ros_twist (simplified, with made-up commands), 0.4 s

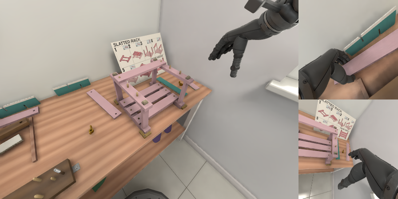R 466 -327 1089, 0 0 -100, 100 0 0, 96, tips 15 -12 123, 21 106 124, 4 106 125, -13 107 122, -28 104 102. L 536 690 796, 3 1 -100, -89 -46 -4, 52, tips 15 -14 125, 21 -81 126, 4 -81 126, -13 -82 122, -27 -84 110. Base. Camera 162 -15 1263, 69 -14 -71, -17 -99 3

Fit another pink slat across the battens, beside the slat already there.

right_twist: {linear: {x: 0.000, y: 0.000, z: 0.000}, angular: {x: 0.00, y: 0.00, z: 0.00}}
right_gripper: {position: 0.096}
right_thumb: {thumb_x: 0.000, thumb_y: 0.000, thumb_z: 0.000}
right_index: {index_x: 0.000, index_y: 0.000, index_z: 0.000}
right_middle: {middle_x: 0.000, middle_y: 0.000, middle_z: 0.000}
right_ring: {ring_x: 0.000, ring_y: 0.000, ring_z: 0.000}
right_little: {little_x: 0.000, little_y: 0.000, little_z: 0.000}
left_twist: {linear: {x: -0.001, y: -0.001, z: -0.001}, angular: {x: 0.00, y: 0.00, z: 0.00}}
left_gripper: {position: 0.033}
left_thumb: {thumb_x: -0.001, thumb_y: -0.009, thumb_z: 0.000}
left_index: {index_x: -0.001, index_y: 0.014, index_z: 0.000}
left_middle: {middle_x: 0.000, middle_y: 0.014, middle_z: -0.001}
left_ring: {ring_x: 0.000, ring_y: 0.016, ring_z: 0.000}
left_little: {little_x: 0.000, little_y: 0.012, little_z: 0.000}
cmd_vel: {linear: {x: 0.000, y: 0.000}, angular: {z: 0.000}}
